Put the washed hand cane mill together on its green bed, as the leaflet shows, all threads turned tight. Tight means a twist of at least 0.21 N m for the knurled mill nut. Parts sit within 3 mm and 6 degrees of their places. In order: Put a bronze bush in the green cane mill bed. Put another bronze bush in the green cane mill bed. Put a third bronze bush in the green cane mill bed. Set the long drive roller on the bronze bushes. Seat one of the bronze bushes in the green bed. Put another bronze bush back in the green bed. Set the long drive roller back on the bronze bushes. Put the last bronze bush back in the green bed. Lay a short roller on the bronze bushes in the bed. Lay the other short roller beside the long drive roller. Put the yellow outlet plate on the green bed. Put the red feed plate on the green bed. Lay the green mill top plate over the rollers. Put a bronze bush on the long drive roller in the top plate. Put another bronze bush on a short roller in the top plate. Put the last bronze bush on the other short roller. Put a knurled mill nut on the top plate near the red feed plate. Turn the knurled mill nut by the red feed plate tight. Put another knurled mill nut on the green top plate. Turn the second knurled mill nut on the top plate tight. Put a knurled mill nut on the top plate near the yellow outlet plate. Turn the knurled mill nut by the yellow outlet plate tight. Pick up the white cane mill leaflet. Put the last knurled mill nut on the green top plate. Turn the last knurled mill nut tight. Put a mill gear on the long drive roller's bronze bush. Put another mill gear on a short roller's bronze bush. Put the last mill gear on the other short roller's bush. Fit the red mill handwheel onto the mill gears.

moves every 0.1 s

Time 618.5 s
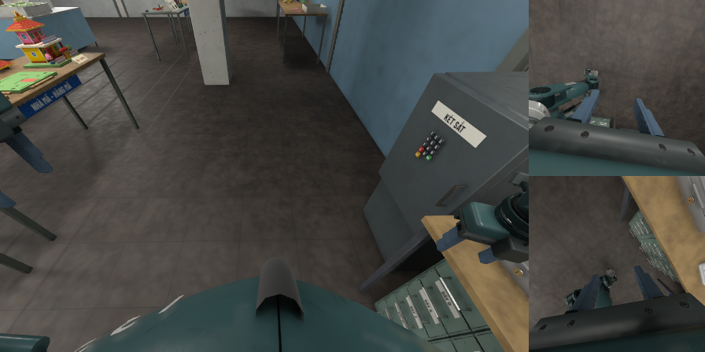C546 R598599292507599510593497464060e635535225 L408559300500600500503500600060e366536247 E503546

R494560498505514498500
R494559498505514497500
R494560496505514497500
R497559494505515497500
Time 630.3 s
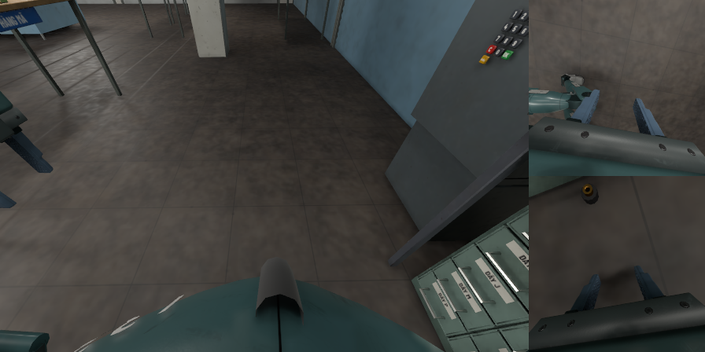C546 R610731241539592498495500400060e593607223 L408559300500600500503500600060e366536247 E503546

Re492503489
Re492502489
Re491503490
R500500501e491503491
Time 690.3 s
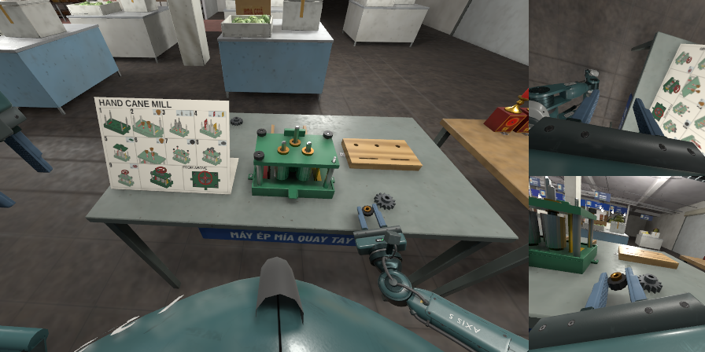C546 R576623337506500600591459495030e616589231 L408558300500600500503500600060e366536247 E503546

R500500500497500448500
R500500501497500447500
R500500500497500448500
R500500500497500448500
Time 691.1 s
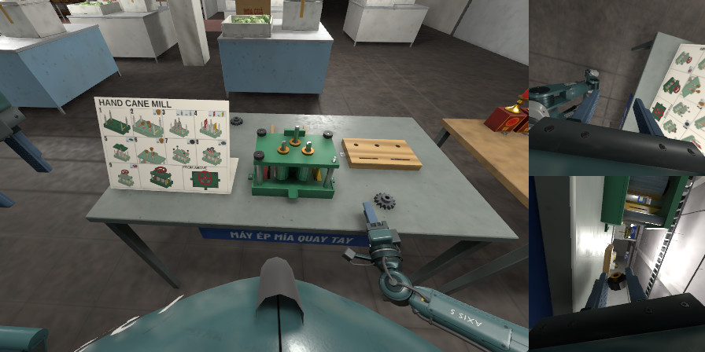C546 R576623338506500600451413503030e618586235 L408558300500600500503500600060e366536247 E503546

R500500500497499447500
R500500500497499447500
R500500500497500448500
R500501500497500451500e502496507
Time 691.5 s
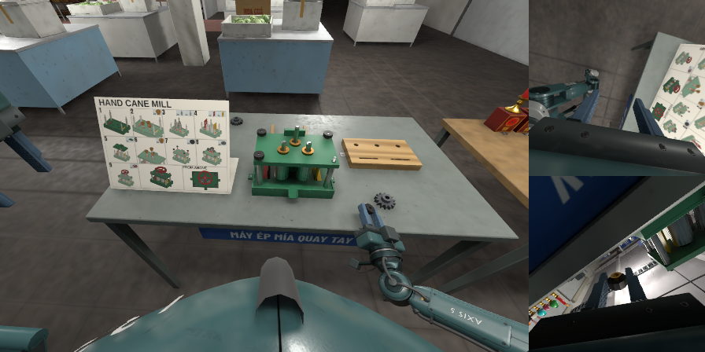C546 R576623338506500600404473506030e619585237 L408558300500600500503500600060e366536247 E503546

R500507500498500469500
R500513500499500489500
R499515500
R499514500
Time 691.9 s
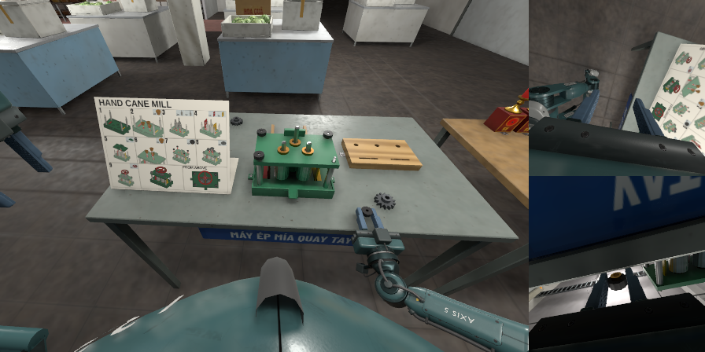C546 R576627338506500600400500506030e618586239 L408558300500600500503500600060e366536247 E503546

R500510500500500500500
R500506500
hold
hold
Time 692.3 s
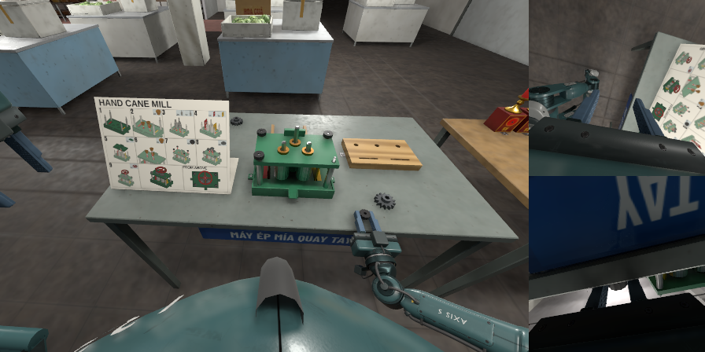C546 R576631338506500600400500506030e617588239 L408558300500600500503500600060e366536247 E503546

hold
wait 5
R501502500
R501503500
R500504499
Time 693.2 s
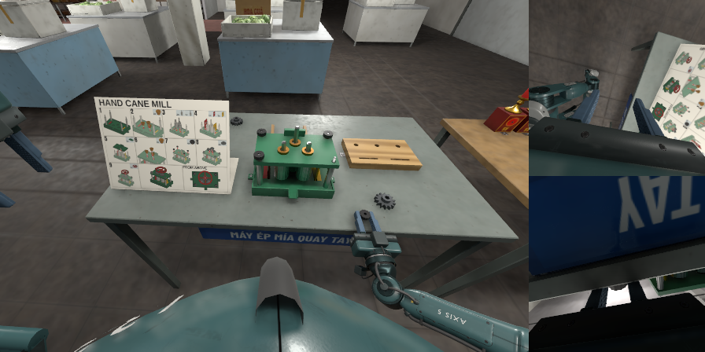C546 R577631338506500600400500506030e616588239 L408558300500600500503500600060e366536247 E503546

R499503499
R499503500
hold
R500500500
hold
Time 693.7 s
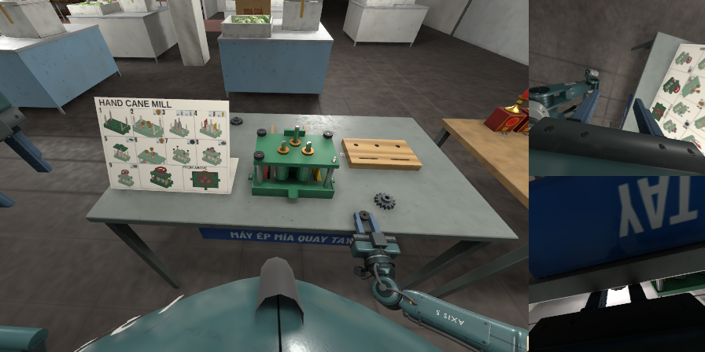C546 R576632337506500600400500506030e616589239 L408558300500600500503500600060e366536247 E503546

hold
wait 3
R500500500500500500522
hold
hold
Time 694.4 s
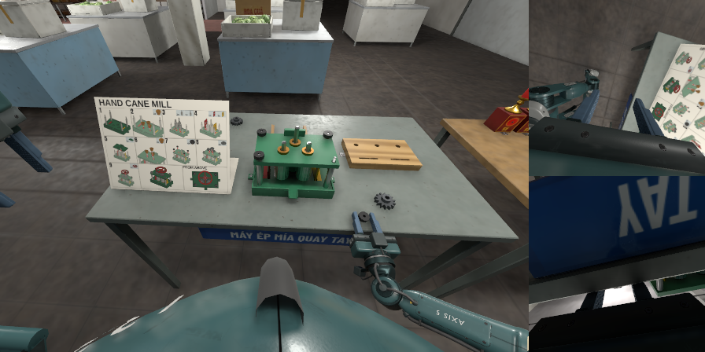C546 R576632337506500600400500506044e616589239 L408558300500600500503500600060e366536247 E503546

hold
hold
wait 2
R500499500
R500496500
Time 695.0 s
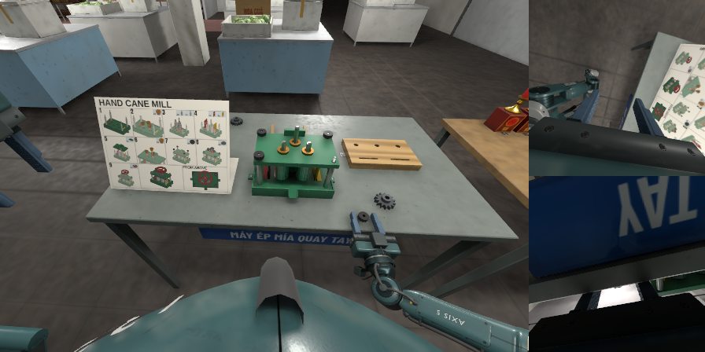C546 R576632337506500600400500506052e616589239 L408558300500600500503500600060e366536247 E503546

R500490500
R500483500
R501476500
R501471500
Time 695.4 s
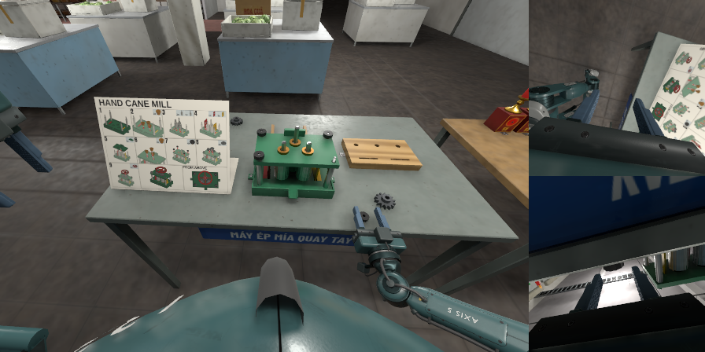C546 R576623337506500600400500506052e619585238 L408558300500600500503500600060e366536247 E503546

R500479500
hold
hold
hold
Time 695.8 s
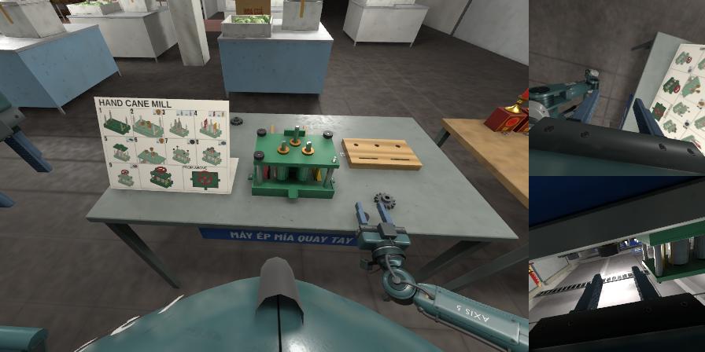C546 R576620337506500600400500506052e621583238 L408558300500600500503500600060e366536247 E503546

R500500501495499500500
R500500501488498499500
R500500502480497498500
R500501501473496498500
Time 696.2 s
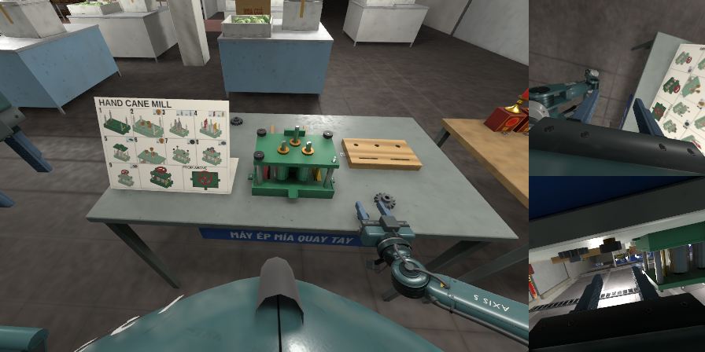C546 R577620338503522597400503503052e624577238 L408558300500600500503500600060e366536247 E503546

R499500500472495498500
R499501498473495498500
R499501498472495498500
R500501497472496498500
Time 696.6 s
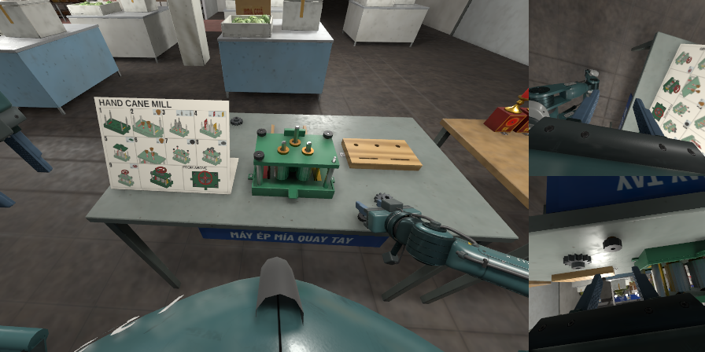C546 R576620338499555583400506495052e629565244 L408558300500600500503500600060e366536247 E503546

R500501497472496498500
R500500496470495498500
R500499495469495498500
R499498494468495498500
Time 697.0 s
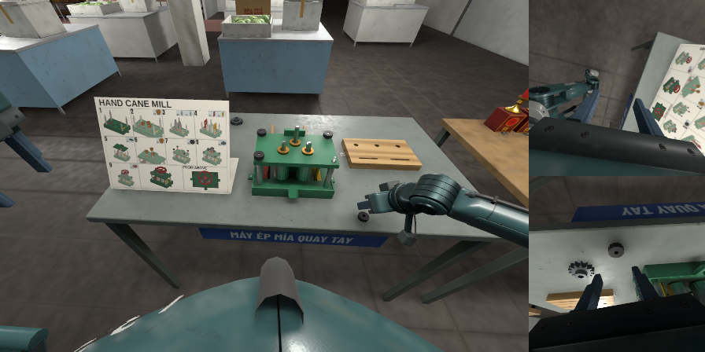C546 R577619336497588548401505486052e628560253 L408558300500600500503500600060e366536247 E503546

R499497494469495499500
R499495495475495499500
R499496496483497499500
R499498497490499499500
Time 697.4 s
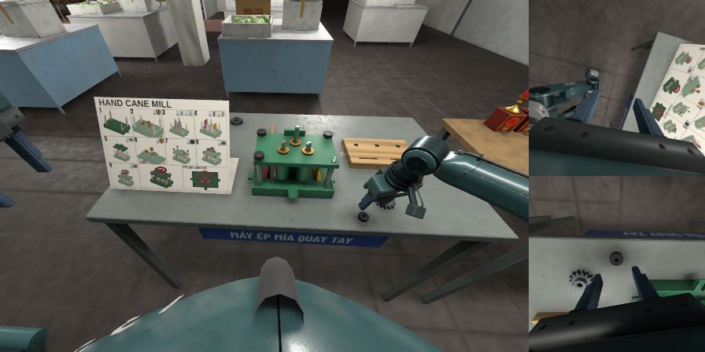C546 R577617335497598518402500479052e623560265 L408558300500600500503500600060e366536247 E503546

R500500499
hold
hold
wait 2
R500507500
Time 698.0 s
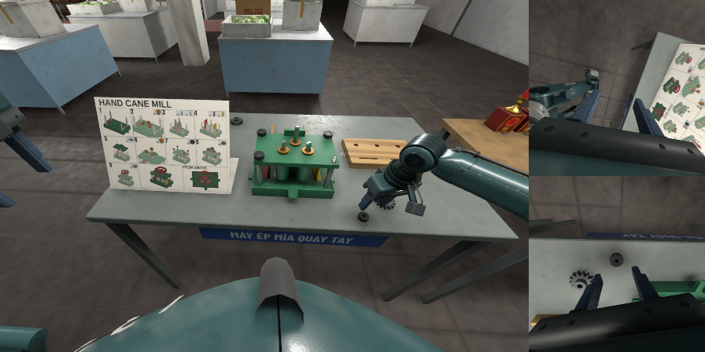C546 R577617334497599515402500479052e623561266 L408558300500600500503500600060e366536247 E503546

R500515500
R499522500500500501500
R500524500
R500522500
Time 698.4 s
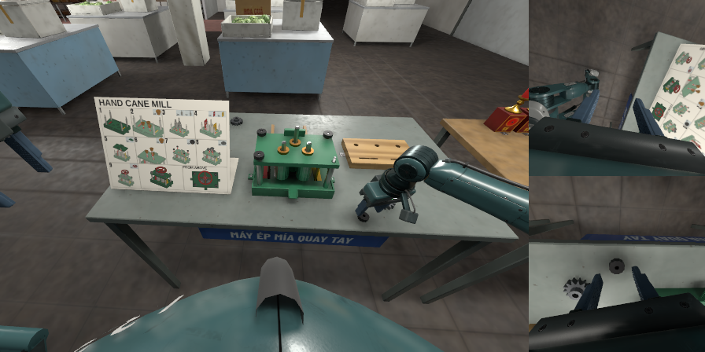C546 R577626334496599515402500479052e622564266 L408558300500600500503500600060e366536247 E503546

R499518501
R499514501
R500511501
R500507501
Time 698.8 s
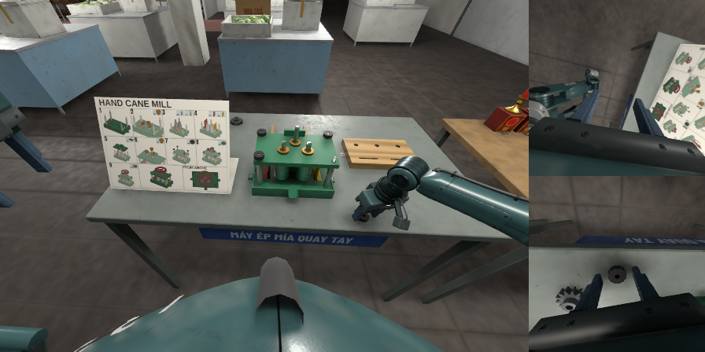C546 R577632335497599515402500479052e621566266 L408558300500600500503500600060e366536247 E503546

hold
hold
R500500500499500500460
R500500500499500500460
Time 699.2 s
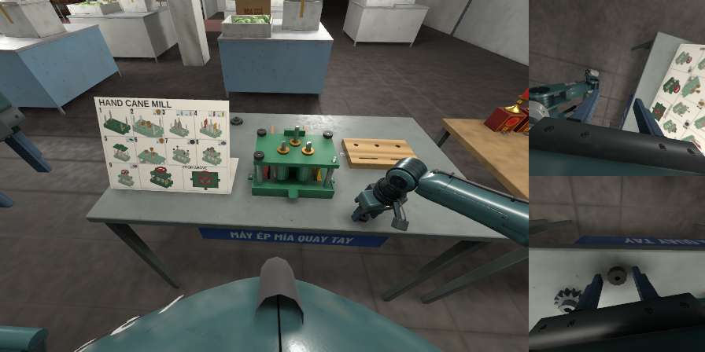C546 R576633335496599514402499479048e620566266 L408558300500600500503500600060e366536247 E503546

R500500500500500500460
R500500500500500500461
hold
hold
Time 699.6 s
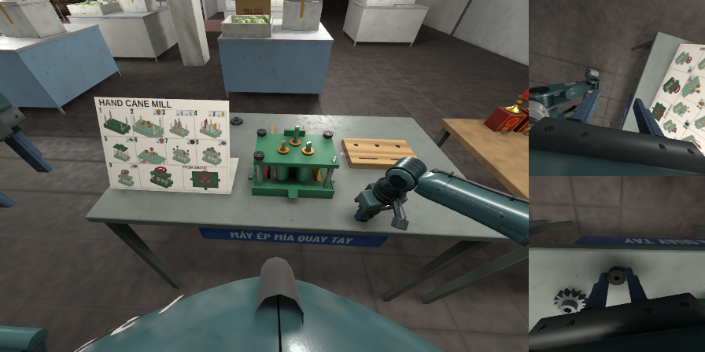C546 R576633335496599514402499479031e620566266 L408558300500600500503500600060e366536247 E503546

hold
hold
R500490500
R499479501
R495464505
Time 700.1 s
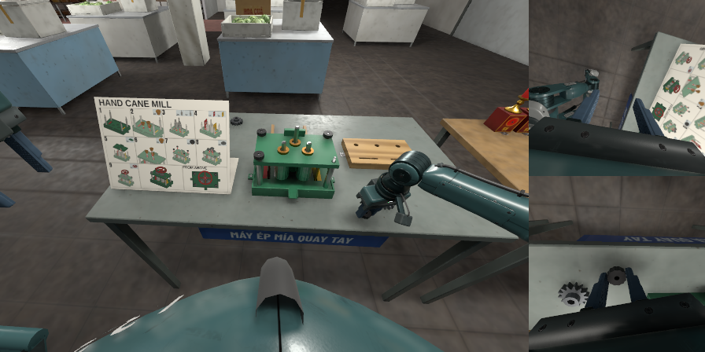C546 R576629335496599514402499479031e621565266 L408558300500600500503500600060e366536247 E503546

R491453508
R489446510
R489444511e496480517
R489442511e493479520
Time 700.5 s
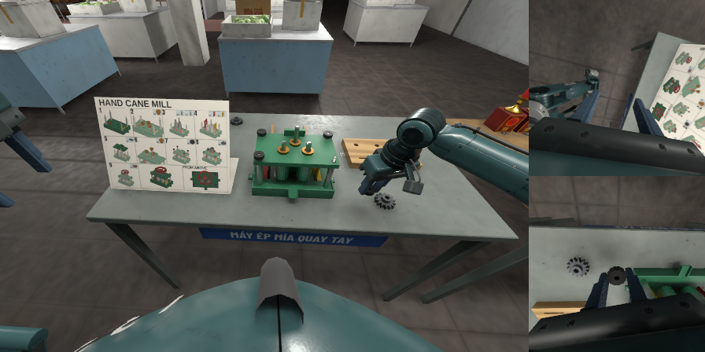C546 R571603340496599514402499479031e620558272 L408558300500600500503500600060e366536247 E503546

R486445512
R477456521
R468469529
R464484534
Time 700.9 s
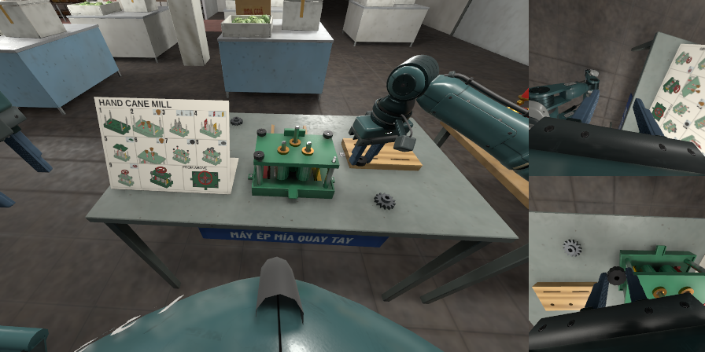C546 R560586349496599513402499479031e611552285 L408558300500600500503500600060e366536247 E503546

R465496533500500499500
R476507522
R490513509
R499510502
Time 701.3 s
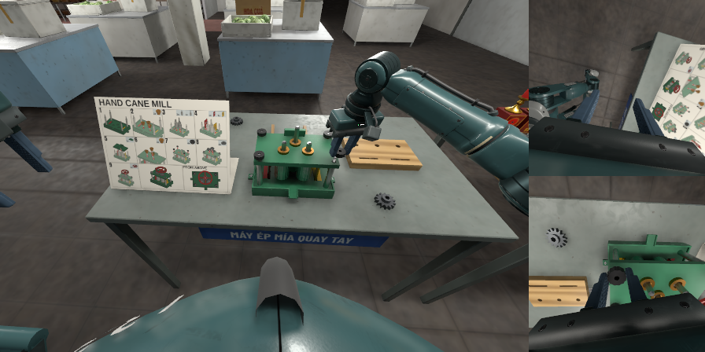C546 R552589357497599513402500479031e600552294 L408558300500600500503500600060e366536247 E503546

hold
hold
hold
R500501501
R499502503
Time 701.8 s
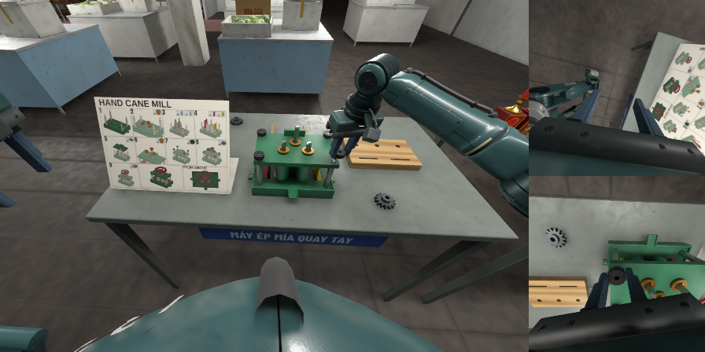C546 R552589358497599513402500479031e600553294 L408558300500600500503500600060e366536247 E503546

R499503505
R499503505
R499503505
R499503505
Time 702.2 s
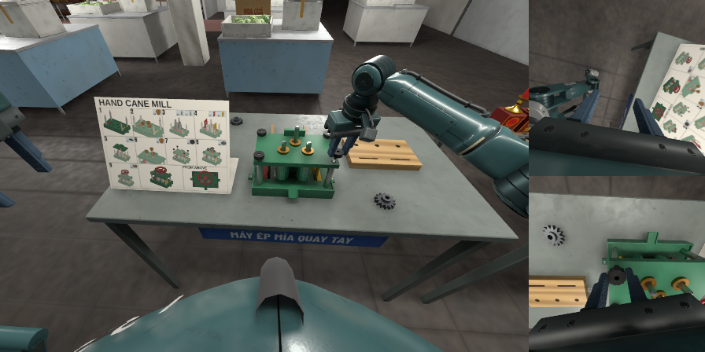C546 R551591360497599513402500479031e598553295 L408558300500600500503500600060e366536247 E503546

R499504504
R500505502
R500505500
R500505500
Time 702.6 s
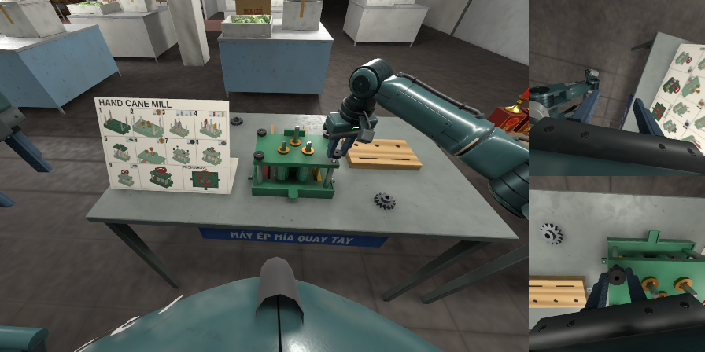C546 R551592361497599513402500479031e598553295 L408558300500600500503500600060e366536247 E503546

R500506500
R500507500500500500500
R500506500
R500503500500507500500
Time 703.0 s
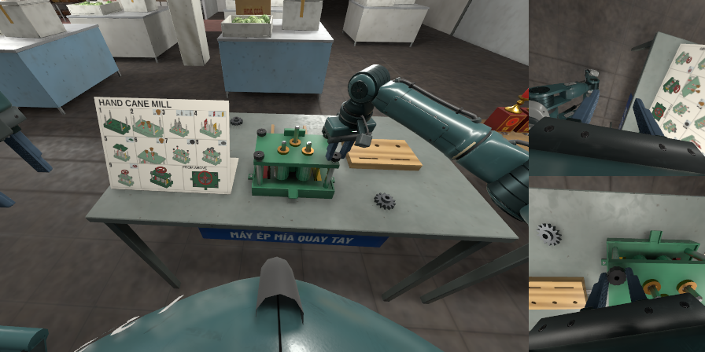C546 R551595361497599514402500480031e598555295 L408558300500600500503500600060e366536247 E503546

R500501499500515500500
R500501499500519500500
R500501499500519499500
R500501499500519499500
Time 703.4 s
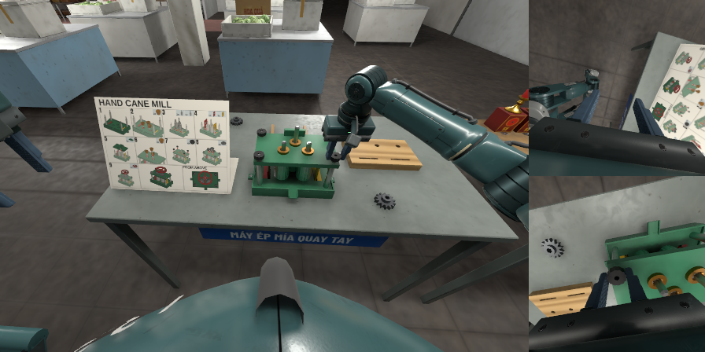C546 R551595361500599514400500504031e597555295 L408558300500600500503500600060e366536247 E503546

R500501499500520500500
R500501499500520499500
R500501499500519499500
R500501499500512500500
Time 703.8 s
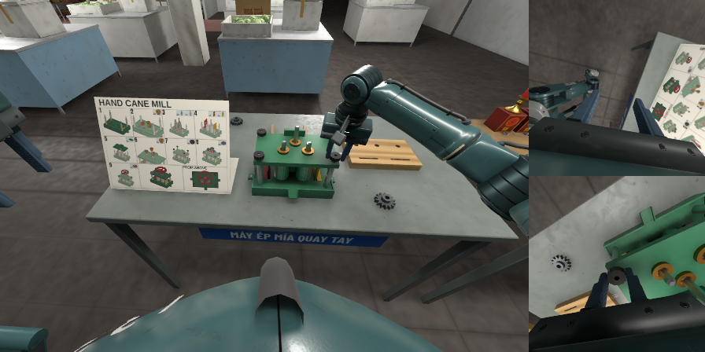C546 R552595361504599514405500532031e595556296 L408558300500600500503500600060e366536247 E503546

hold
hold
R500500500
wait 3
R500500500500500500510
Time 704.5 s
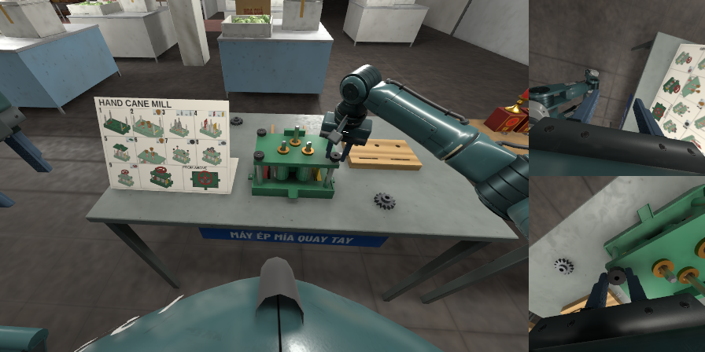C546 R552595361505599514407500536031e595556296 L408558300500600500503500600060e366536247 E503546

hold
hold
hold
R500500500500499500500
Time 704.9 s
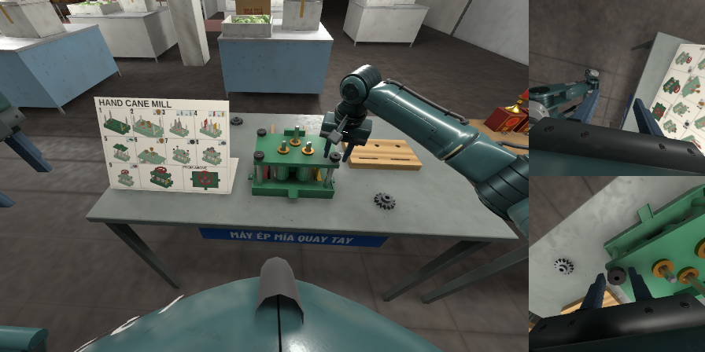C546 R552595361505599514407500536041e595556296 L408558300500600500503500600060e366536247 E503546

R500501499494484500500
R500502498486462501500
R500502493487464502500
R502501487494483501500
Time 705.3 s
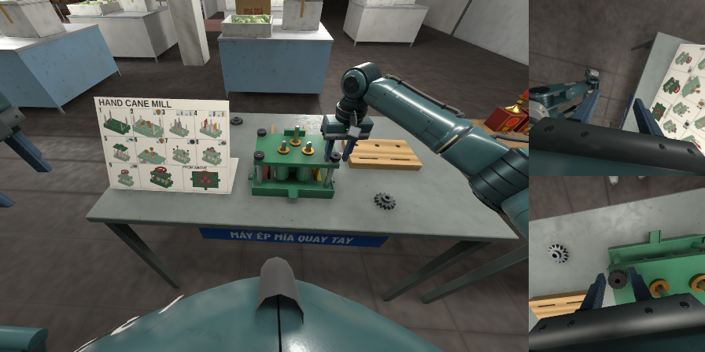C546 R552596359501600501400501498041e592554298 L408558300500600500503500600060e366536247 E503546

R505500487
R507500494
R504500505
R500500516
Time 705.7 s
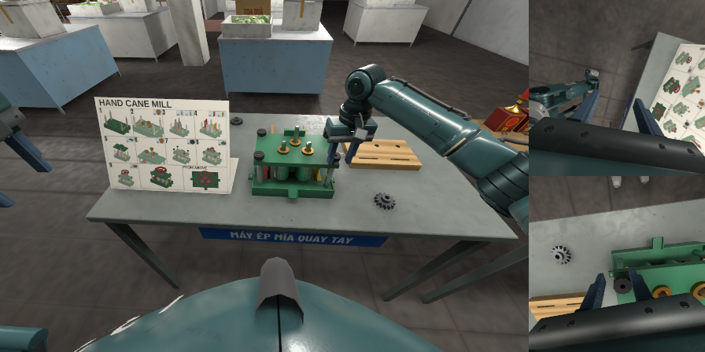C546 R553596358500600499400500494041e595555297 L408558300500600501503499600060e366536247 E503546

R500500523
R502500524
R509500518
R518500512
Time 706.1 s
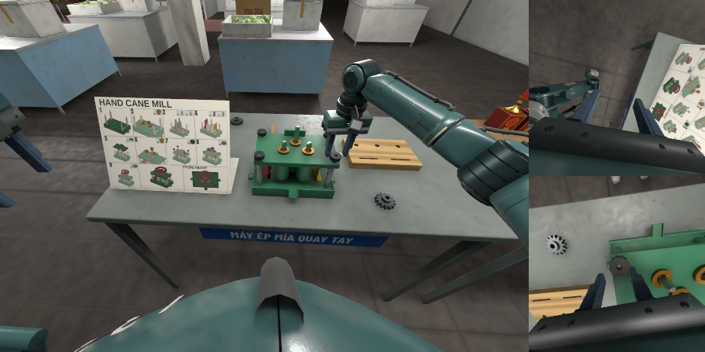C546 R554596366500600499400500494042e588553300 L408558300500600500503500600060e367536247 E503546

R524500504
R525500494
R517500485
R506500478
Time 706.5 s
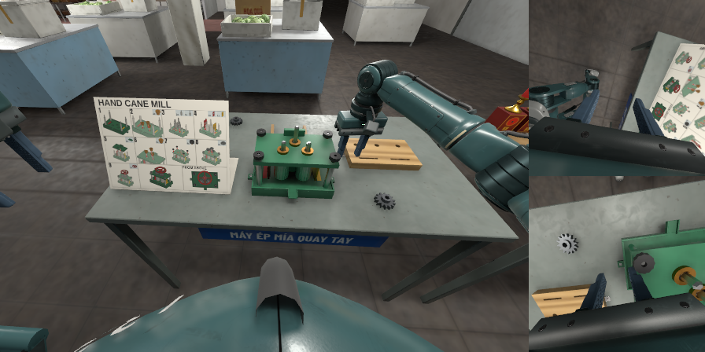C546 R563596363501600500400501496040e593553297 L408558300500600500503500600060e366536247 E503546

R499500476
R497500477
R490500482
R481500488
